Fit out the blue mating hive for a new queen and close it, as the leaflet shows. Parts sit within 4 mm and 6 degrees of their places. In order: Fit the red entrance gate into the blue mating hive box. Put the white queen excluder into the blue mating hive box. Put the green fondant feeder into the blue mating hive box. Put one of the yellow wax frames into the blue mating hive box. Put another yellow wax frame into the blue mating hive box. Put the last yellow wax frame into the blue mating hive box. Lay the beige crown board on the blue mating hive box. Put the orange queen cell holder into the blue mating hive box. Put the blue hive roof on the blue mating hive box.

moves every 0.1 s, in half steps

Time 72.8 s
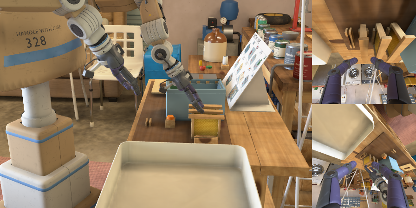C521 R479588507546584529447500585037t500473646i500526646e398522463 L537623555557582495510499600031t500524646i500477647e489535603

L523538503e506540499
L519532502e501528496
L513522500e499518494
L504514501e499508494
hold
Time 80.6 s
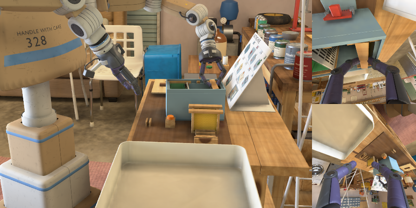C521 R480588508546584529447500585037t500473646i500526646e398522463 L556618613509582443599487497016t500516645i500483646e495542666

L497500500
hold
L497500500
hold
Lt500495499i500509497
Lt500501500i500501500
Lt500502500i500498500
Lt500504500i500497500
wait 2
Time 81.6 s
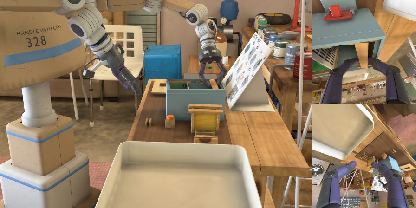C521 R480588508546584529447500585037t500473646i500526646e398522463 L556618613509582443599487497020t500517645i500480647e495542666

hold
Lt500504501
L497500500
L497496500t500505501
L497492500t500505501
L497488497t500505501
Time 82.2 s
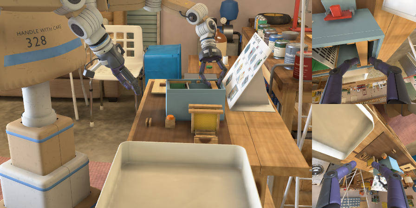C521 R480588508546584529447500585037t500473646i500526646e398522463 L556617613510582443599487497025t500521645i500479647e495541666

L497488497t500502501
L496490499
L496494499t500499500
hold
Li500499500
L496500499
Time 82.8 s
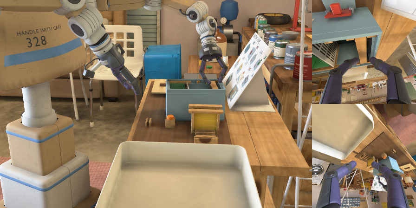C521 R480588508546584529447500585037t500473646i500526646e398522463 L556615613509582443599487497026t500522646i500479647e495540666

hold
L494488498t500502500i500497500
L493466497
L487458484499488502500t500502500i500498500
L475470467497466503500
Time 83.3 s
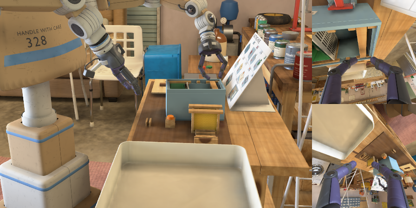C521 R480588508546584529447500585037t500473646i500526646e398522463 L555609611512582443599487503031t500524646i500476647e494538668

L463488450497450503500
L458498441496442502500
L457504435495438503500
L458508433493438505500e510498478
L458510433495438503500
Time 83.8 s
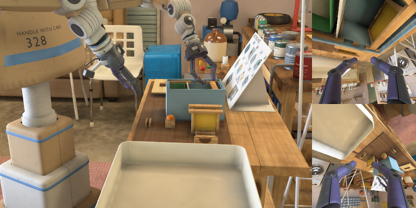C521 R480588508546584529447500585037t500473646i500526646e398522463 L546610595537581454585492553032t500524646i500476647e491539674

L458508433495438503500
L457508435495438503500
L460510435496438505500
L460508432496438505500
L460508432496438505500
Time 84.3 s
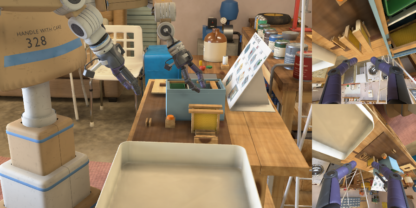C521 R480588508546584529447500585037t500473646i500526646e398522464 L537612579554581475545497589032t500524646i500476647e499538651

L463512434496440505500e499484338
L471518441497444503500e482480347
L484522456499456502500e475484375
L497528475499472502500e480498425
L508522491499488502500e491504467
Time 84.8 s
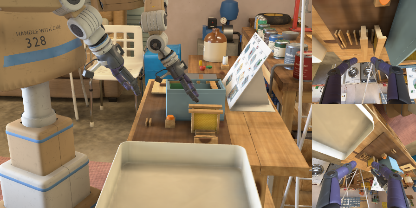C521 R479588507546584529447500585037t500473646i500526646e398522463 L533617568557582494510500600032t500524646i500476647e496535619

hold
hold
hold
hold
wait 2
L499502504
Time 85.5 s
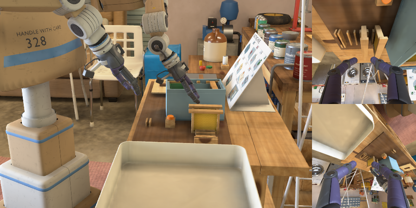C521 R479588507546584529447500585037t500473646i500526646e398522463 L533617567557582495510500600032t500524646i500476647e495536618

hold
hold
hold
L512518502
L526536503
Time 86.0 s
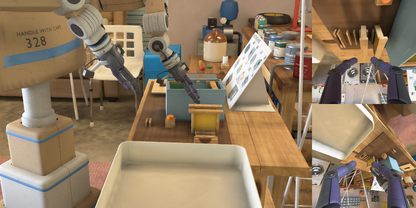C521 R479588507546584529447500585037t500473646i500526646e398522463 L534619568557582495509500600032t500524646i500476647e496536618

L532542502500502497500
L529538503
L523534500
L516528500
L508518499
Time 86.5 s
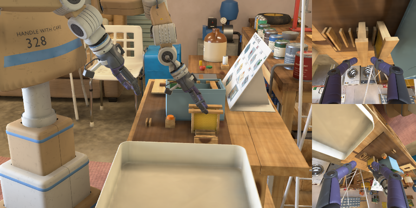C521 R480588507546584529447500585037t500473646i500526646e398522463 L542628568558582494510500599032t500524646i500476647e496543618

L502508501
hold
hold
Lt500495500i500505500
hold
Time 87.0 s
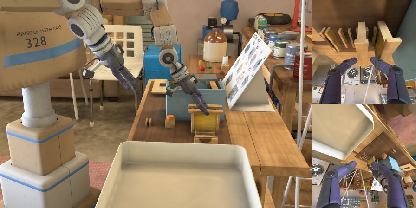C521 R479588507546584529447500585037t500473646i500526646e398522463 L542629568558581494510500599030t500523646i500477647e496544618

Li500505500
Lt500496500i500505500
Lt500496500i500505500
Lt500496500i500506500
Lt500498499i500505498
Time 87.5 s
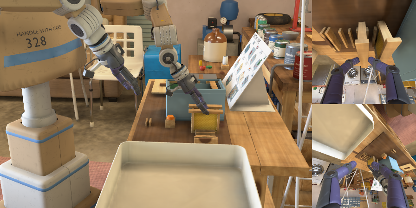C521 R479588507546584529447500585037t500473646i500526646e398522463 L542629568558581494510500599018t500518646i500482648e496544618

Lt500494497i500511495
Lt500490496i500516493
Lt500489496
L499496502t500489496i500515494
L497478500
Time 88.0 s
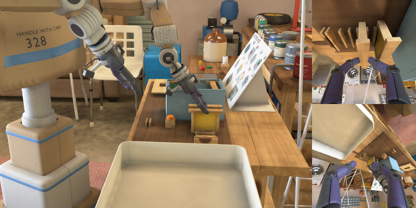C521 R480588507546584529447500585037t500473646i500526646e398522463 L542628568558581494510500599017t500517646i500484646e496544618

L497454500
L496436502
L497424503500504500500
L497416503502520501500e502440532
L499414504502538501500e504436559
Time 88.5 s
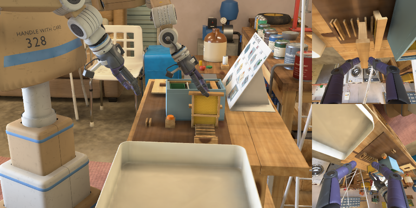C521 R479588507546584529447500585037t500473646i500526646e398522463 L542612568557581491516500599017t500517646i500484646e497533623

L501418508500552500500e505446583
L500428516500558500500e502460597
L503438531500562500500e498472608
L505452548500562500500
L506466569500564500500
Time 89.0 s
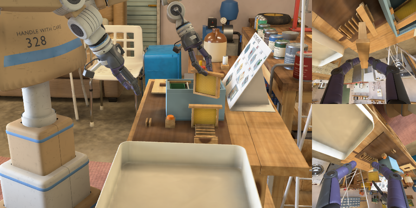C521 R479588507546584529447500585037t500473646i500526646e398522463 L543594573546582465561499579016t500517646i500484646e496524648

L510478587499562502500
L512490607500560503500
L513494618500560500500
L512500612500560500500
L512502600500560500500
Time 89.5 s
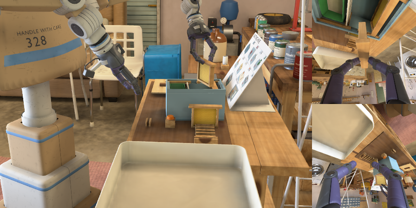C521 R480588508546584529447500585037t500473646i500526646e398522463 L545591601519582445595500531016t500517646i500484646e489528674

L509504582502558501500
L507504565503552500500
L503510541501536498500
L500516526500522500500
L497514513502510501500
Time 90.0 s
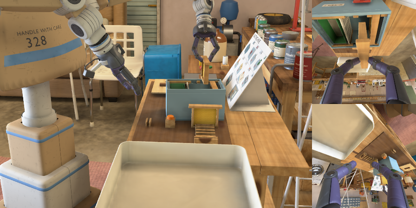C521 R480588508546584529447500585037t500473646i500526646e398522463 L547593614499582442600500498016t500517646i500484646e491528671

hold
hold
hold
hold
hold
L495500496
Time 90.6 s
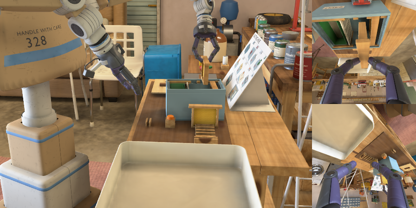C521 R480588508546584529447500585037t500473646i500526646e398522463 L547594614499582443600500497016t500517646i500484646e491527670

L494500495
hold
hold
hold
hold
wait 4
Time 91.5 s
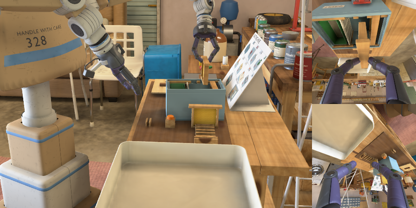C521 R480588508546584529447500585037t500473646i500526646e398522463 L546594613499582443600500498016t500517646i500484646e491527670

L495518496498500499500
L496540492498498499500
L495564493
L497576497
L496576499
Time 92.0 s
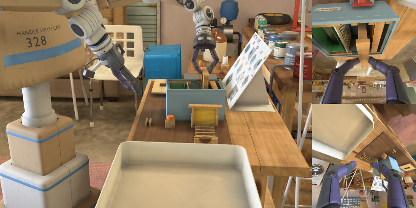C521 R480588508546584529447500585037t500473646i500526646e398522463 L547607612499582442600500498016t500517646i500484646e492533670

L497568500
L494546501
L494530501
L497520500
L497520500
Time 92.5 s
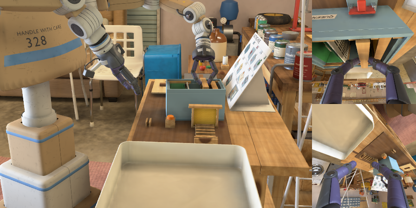C521 R480588508546584529447500585037t500473646i500526646e398522463 L546617612499582442600500498016t500517646i500484646e493540669

L497518500
L496516499
L497510497
L496506499501500498500
hold
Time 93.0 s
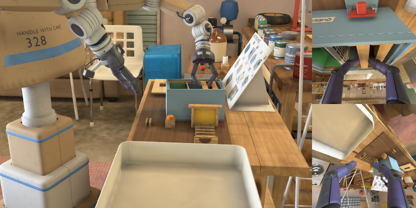C521 R480588508546584529447500585037t500473646i500526646e398522463 L546620612500582442600499498016t500517646i500484646e494541669

hold
hold
hold
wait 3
Lt500494498i500507498
Lt500499500i500501500
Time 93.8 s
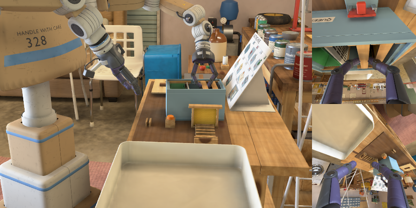C521 R480588508546584529447500585037t500473646i500526646e398522463 L546620612500582443600499498017t500517646i500484646e494541669

Lt500502500i500498500
Lt500504500i500497500
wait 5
L497500500t500502500
hold
hold
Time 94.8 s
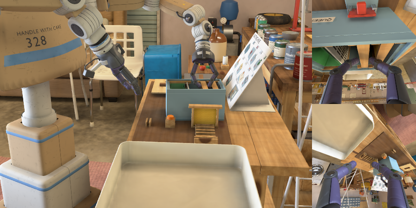C521 R480588508546584529447500585037t500473646i500526646e398522463 L546619613500582443600499498023t500521645i500480647e494541669

hold
L497476500t500506501i500496500
L495454496500496500500t500507501
L490446487500482500500t500504501
L482454475500466500500t500499500
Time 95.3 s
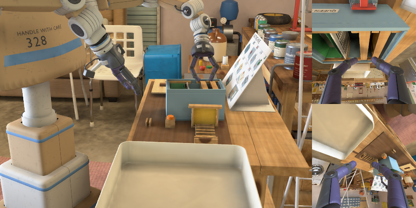C521 R480588508546584529447500585037t500473646i500526646e398522463 L546611611505582443600499507033t500526646i500477647e492538672

L474470462500452500500t500498500
L471488453500444500500
L472498449499438502500
L473502450497436500500
L473504450498436499500
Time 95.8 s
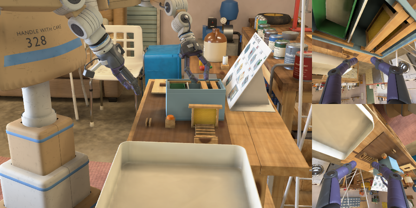C521 R480588508546584529447500585037t500473646i500526646e398522463 L540609600532582452583499555031t500524646i500476647e488539679

L470506451500438500500
L473508450500438500500
L473510450500436500500e540478396
L473514448500436500500e537476371
L476516447500438500500e529482352
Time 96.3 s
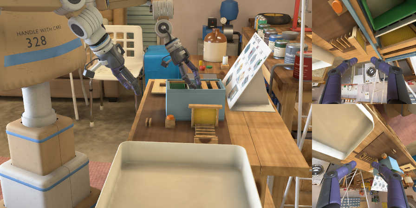C521 R480588508546584529447500585037t500473646i500526646e398522463 L534611587552582476542500591031t500524646i500476647e497536658

L482520452500442500500e516488349
L490524461500446500500e501488365
L500526474500462500500e496498399
L507524488500478500500e495504445
L507516498e499506476
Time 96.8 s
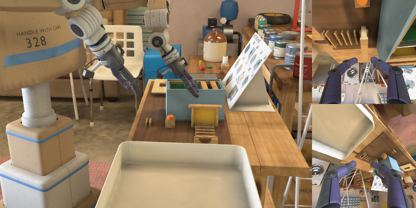C521 R479588507546584529447500585037t500473646i500526646e398522464 L534617580557582494510500600031t500524646i500476647e498535631

L502508501
hold
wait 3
L499502502
L500502503
hold
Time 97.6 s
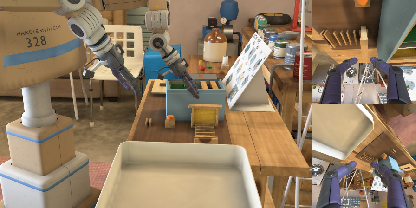C521 R480588507546584529447500585037t500473646i500526646e398522463 L535617580557582494510500600031t500524646i500476647e498535630

hold
hold
L512518502
L524534502
L530542501
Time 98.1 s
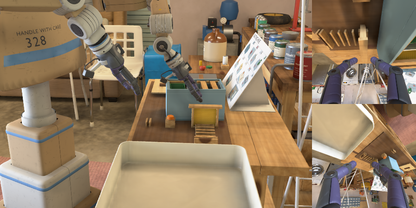C521 R479588507546584529447500585037t500473646i500526646e398522463 L538622580557582495509500600031t500524646i500476647e499538631

L528538500500502500500
L523534500
L516528500
L507518501
L505512504498500499500
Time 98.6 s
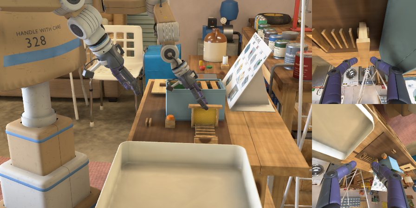C521 R479588507546584529447500585037t500473646i500526646e398522463 L543628579557582495510499599031t500524646i500476647e499543629

Lt500501500
hold
Lt500495500i500505500
hold
Lt500495500i500505500
L496500502t500495500i500505500
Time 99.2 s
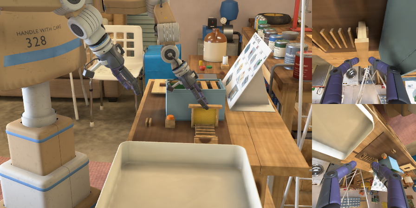C521 R480588508546584529447500585037t500473646i500526646e398522463 L544629580557582494510500600021t500519646i500481647e499543630

Lt500495500i500505500
Lt500498499i500503499
Lt500495497i500510496
Lt500491496i500516494
L497498500t500489496i500517493
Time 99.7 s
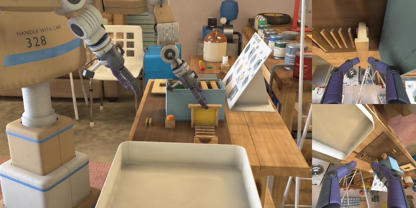C521 R480588507546584529447500585037t500473646i500526646e398522463 L543628580557582494510500599017t500517646i500483647e499543630

L497478500
L497454500
L497436500
L497426500500504500500
L499422502500520500500e497444533
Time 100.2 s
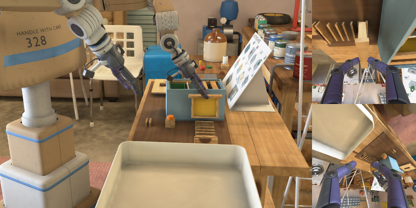C521 R480588507546584529447500585037t500473646i500526646e398522463 L543617580557582493511500599016t500516646i500483646e499536633

L499418504501538498500e495444560
L499418507501552498500
L498418509502560501500
L497424516502562501500
L496438525500560500500
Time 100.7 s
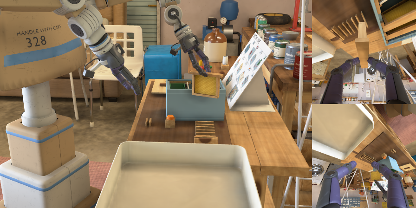C521 R480588508546584529447500585037t500473646i500526646e398522463 L543596581549582470552499585016t500516646i500483646e496526653

L494450539500562500500
L493464553499562502500
L491478572499562502500
L487492587500562500500
L486500594500562500500
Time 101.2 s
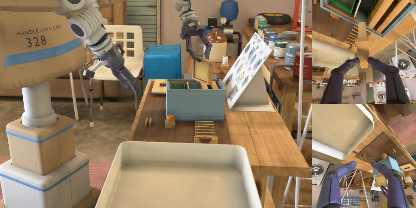C521 R480588508546584529447500585037t500473646i500526646e398522463 L541587596527582449589499546016t500516646i500483646e489528676

L486508588500560500500e481500531
L488516572502558501500e495494506
L492522555502552501500e509492482
L492528535502538501500
L494528521501522498500
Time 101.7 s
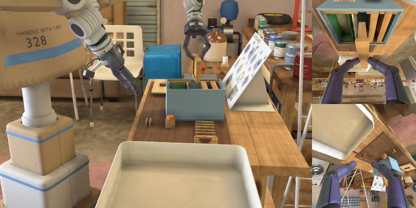C521 R480588508546584529447500585037t500473646i500526646e398522463 L538591613500582442600500501016t500516646i500483646e487529679

L495518509501508498500
hold
hold
hold
hold
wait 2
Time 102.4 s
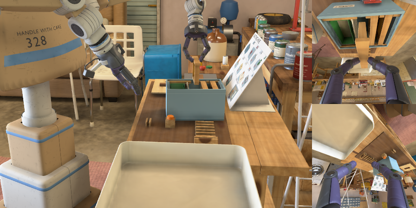C521 R480588508546584529447500585037t500473646i500526646e398522463 L538593614499582443600500497016t500516646i500483646e487530679

L495500496
hold
L496502499
hold
hold
hold
